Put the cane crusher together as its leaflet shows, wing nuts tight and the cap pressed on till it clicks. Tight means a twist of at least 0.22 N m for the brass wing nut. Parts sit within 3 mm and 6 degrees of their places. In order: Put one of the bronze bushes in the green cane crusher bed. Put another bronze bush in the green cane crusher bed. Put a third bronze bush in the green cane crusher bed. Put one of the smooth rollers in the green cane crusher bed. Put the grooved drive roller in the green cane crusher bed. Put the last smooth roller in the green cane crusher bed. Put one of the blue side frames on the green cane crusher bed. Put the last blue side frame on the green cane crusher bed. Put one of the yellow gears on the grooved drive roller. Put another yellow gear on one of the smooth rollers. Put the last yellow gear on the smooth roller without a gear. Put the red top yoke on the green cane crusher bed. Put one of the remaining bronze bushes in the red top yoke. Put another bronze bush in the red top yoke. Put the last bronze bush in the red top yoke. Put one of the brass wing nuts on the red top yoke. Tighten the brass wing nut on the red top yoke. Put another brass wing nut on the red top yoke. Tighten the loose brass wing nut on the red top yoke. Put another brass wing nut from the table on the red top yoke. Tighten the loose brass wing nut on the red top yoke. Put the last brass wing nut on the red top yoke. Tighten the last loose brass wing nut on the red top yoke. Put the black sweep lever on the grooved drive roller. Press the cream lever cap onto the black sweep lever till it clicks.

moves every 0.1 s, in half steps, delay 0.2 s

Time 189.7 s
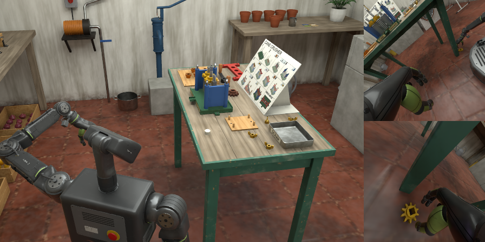C530 R553884502500600500515500599048t515515625i524578625m506578625r490540566l479539559e507790440 L386732591500600500402500480045t515483624i524423625m506423625r490460566l479461560e322704531

hold
R498504501
R492520506
R486538511
R487544510
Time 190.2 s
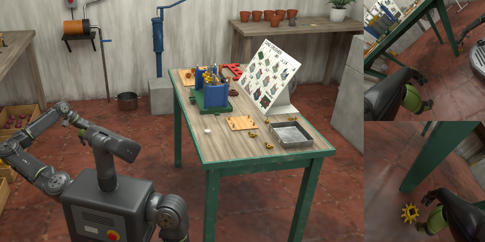C530 R552885503500600500515500599048t515515625i524578625m506578625r490540566l479539559e507790442 L386732591500600500402500480045t515483624i524423625m506423625r490460566l479461560e322704531

R492542506
R497536502
R500530500
R502518499
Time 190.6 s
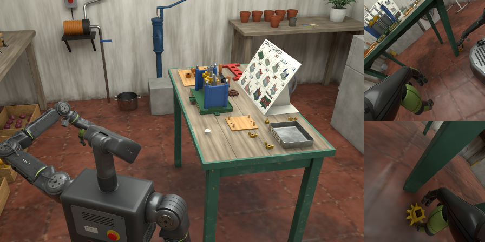C530 R550894504499600500515500599048t515515625i524578625m506578625r490540566l479539559e510790452 L386732591500600500402500480045t515483624i524423625m506423625r490460566l479461560e322704531

hold
hold
R500500500
hold
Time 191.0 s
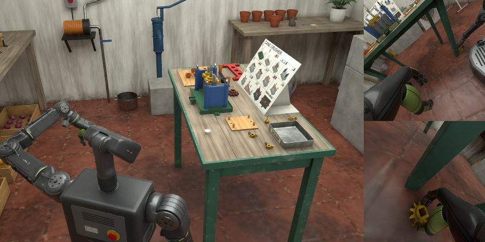C530 R550897504500600500514500599048t515515625i524578625m506578625r490540566l479539559e512790455 L386732591500600500402500480045t515483624i524423625m506423625r490460566l479461560e322704531

R498500501
R497502500t500506500i500495500m500495500
hold
Ri500495500m500495500
R499502498500500500500t500505500i500495500m500495500
Rt500505500i500495500m500495500
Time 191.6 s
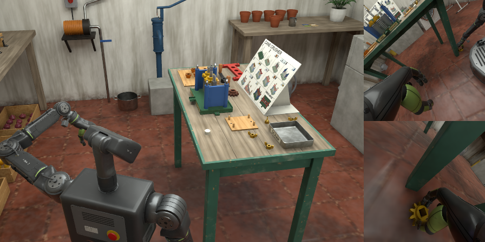C530 R549897505500600500514500599038t515520625i524573625m506574625r490540566l479539559e512790455 L386732591500600500402500480045t515483624i524423625m506423625r490460566l479461560e322704531

R499500498i500495500m500495500
R498498501t500506500i499500500m500499500
Rt501508498i499496499m500496498
R500496500t502522494i498490497m500490496r500500498l500500498
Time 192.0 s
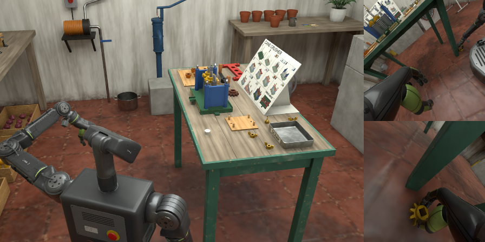C530 R549897504500600500514500599034t514522625i524570626m506571626r490540566l479539559e511790455 L386732591500600500402500480045t515483624i524423625m506423625r490460566l479461560e322704531

R500488500t504533488i498483495m499483493r500500497l501500497
R501480502t504535487i498482495m499483494
R501474502i498481494m499482493r500500497l501501497
R500472500r500500497
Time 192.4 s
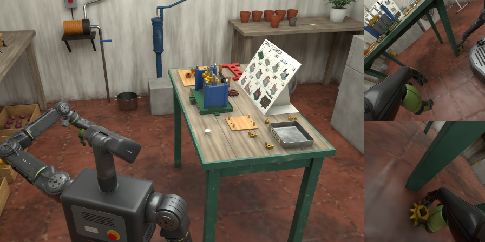C530 R549895504500600500514500599030t515525624i524570625m506570625r490540563l479539557e509790451 L386732591500600500402500480045t515483624i524423625m506423625r490460566l479461560e322704531

R500474500l500500498
R498478501r500500497l500500498
hold
Rr500501497l500501498
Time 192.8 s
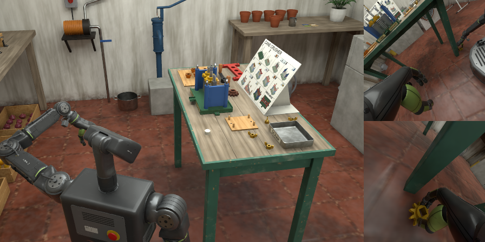C530 R549890504500600500514500599030t515525624i524569625m506570625r490540560l479540554e507790445 L386732591500600500402500480045t515483624i524423625m506423625r490460566l479461560e322704531

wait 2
Rr499501498l500501498
hold
R502498499
hold
R502500499
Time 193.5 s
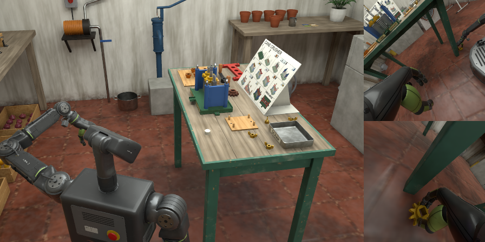C530 R549889504500600500514500599030t515525624i524569625m506570625r490542556l478542551e507790445 L386732591500600500402500480045t515483624i524423625m506423625r490460566l479461560e322704531

hold
hold
R502488493
R503478488e500496467
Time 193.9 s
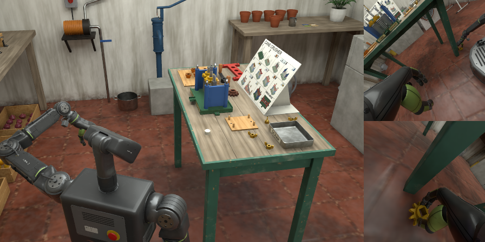C530 R549890504500600500514500599030t515525624i524569625m506570625r490542556l478542551e507790445 L386732591500600500402500480045t515483624i524423625m506423625r490460566l479461560e322704531

R504468479
R505460474
R505448466
R507438462
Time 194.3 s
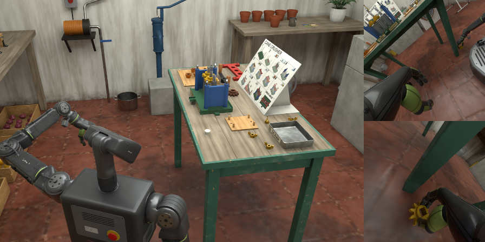C530 R550883500500600500514500599030t515525624i524569625m506570625r490542556l478542551e506789436 L386732591500600500402500480045t515483624i524423625m506423625r490460566l479461560e322704531

R509430458
R509424458
R509420458
R507416460498500501500
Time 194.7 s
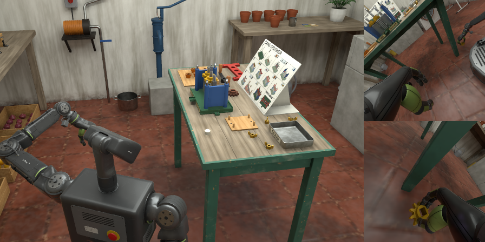C530 R552868491500600500515500599030t515525624i524569625m506569625r490542556l478542551e504784422 L386732591500600500402500480045t515483624i524423625m506423625r490460566l479461560e322704531

R504412462e488468447
R505410464
R504410465t503534487r500501500
R505410466
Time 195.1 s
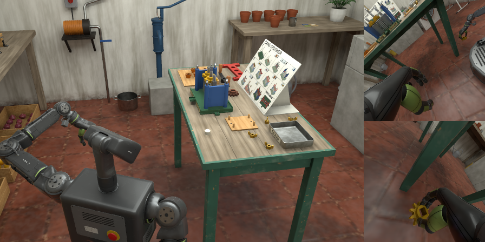C530 R553849482500600500515500599030t515525624i524569625m506569625r490542556l478542551e502777409 L386732591500600500402500480045t515483624i524423625m506423625r490460566l479461560e322704531

R505410466
R506410465
R505410464e496460461
R504410465e492464466
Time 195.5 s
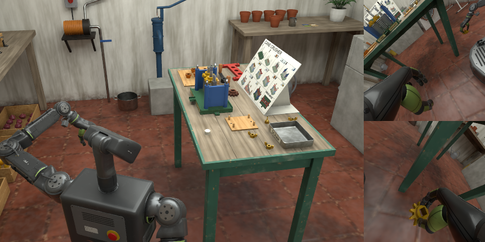C530 R554830475500600500514500599030t514525624i524569625m506570625r490543556l478542551e502767399 L386732591500600500402500480045t515483624i524423625m506423625r490460566l479461560e322704531

R505410466e480484483
R505408466e476496495
R505408466e480504500
R505412466e492496496
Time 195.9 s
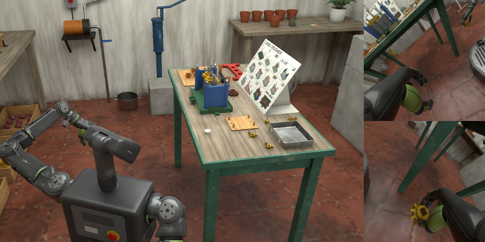C530 R555810467500600500514500599030t514525624i524569625m506570625r490543556l478542551e498763394 L386731591500600500402500480045t515483624i524423625m506423625r490460566l479461560e322704531

R506412468e499498498
R508412467e506506505
R506422471e512508506
R505430474e516494495
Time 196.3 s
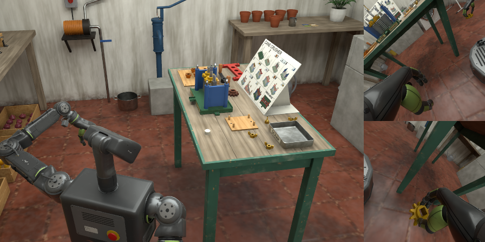C530 R556791459500600500514500599030t514525624i524569625m506570625r490543556l478542551e497763394 L386732591500600500402500480045t515483624i524423625m506423625r490460566l479461560e322704531

R504442479
R504452482
R503466488
R502476493
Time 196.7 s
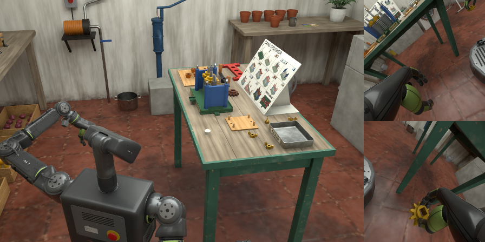C530 R556778454500600500514500599030t514525624i524569625m506570625r490543556l478542551e500760392 L386732591500600500402500480045t515483624i524423625m506423625r490460566l479461560e322704531

R500488497
R502494499
hold
hold
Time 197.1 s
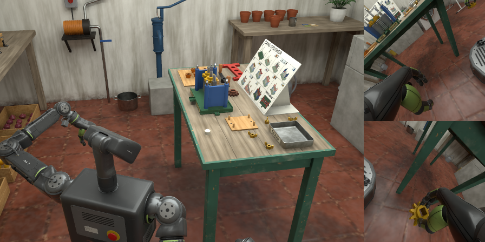C530 R556775453500600500514500599030t514525624i524569625m506570625r490543556l478542551e501759392 L386732591500600500402500480045t515483624i524423625m506423625r490460566l479461560e322704531

hold
R500496500 L501496502
R500488500e498492501 L501490502e499492498
R500480503t506534487m500483494e498484501 L501482502e499482498
R500476503e498476501 L500478503e499476498
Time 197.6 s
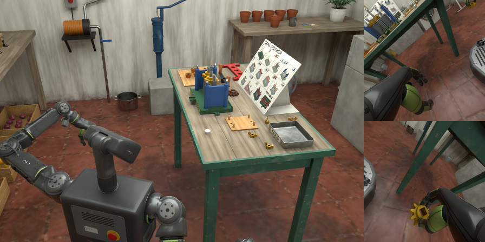C530 R556774452500600500514500599030t514525624i524569625m506570625r490543556l478542551e501758392 L386731591500600500402500480045t515483624i524423625m506423625r490460566l479461560e322703531

R501470502e499470498 L500472500e499470498
R501462502e499462498 L500464500e499464498
R500456500e500458500 L501456502e499458498
R500450500e502456499 L500452503e500456500
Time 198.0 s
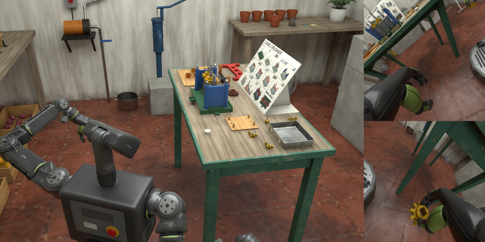C530 R556767453500600500514500599030t515525624i524569625m506570625r490543556l478542551e501752392 L386724591500600500402500480045t515483624i524423625m506423625r490460566l479461560e322696531

R501444502e505454496 L501446502e501456502
R501448502e503454498 L501450502e500456500
R501456502e500458500 L501458502e499458498
R501456502e500458500 L501458502e499458498
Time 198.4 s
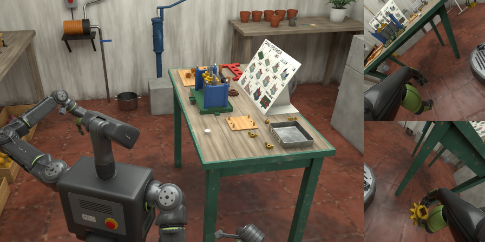C530 R556756453500600500514500599030t515525624i524569625m506570625r490543556l478542551e502742391 L386713591500600500402500480045t515483624i524423625m506423625r490460566l479461560e322687532

R501456502e499458498 L500458500e499460498
R500454500e499456498 L500458500e499458498
R500458500e497458500 L501460502e499458498
R501458502e498460501 L501460502e500458500
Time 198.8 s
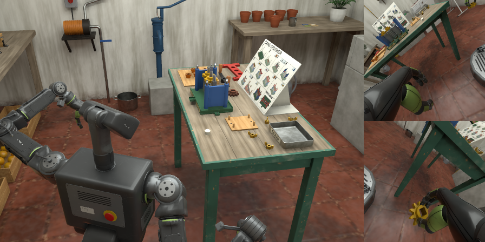C530 R556747453500600500514500599030t515525624i524569625m506570625r490543556l478542551e502732391 L386704591500600500402500480045t515483624i524423625m506423625r490460566l479461560e322677532

R501456502e500458500 L501458502e500458500
R501456502e499458498 L500458503e499458498
R501458502e499458498 L500460503e499458498
R501456502e500458500 L501458502e500460500
